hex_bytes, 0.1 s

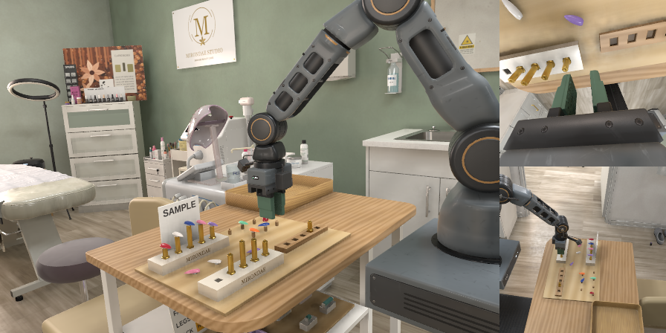R 36 266 829, 1 100 0, 68 0 73, 24. Base. Camera 391, -1 19 98, 100 5 0

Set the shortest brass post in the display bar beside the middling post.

81493E7F88028037F2B71800800800
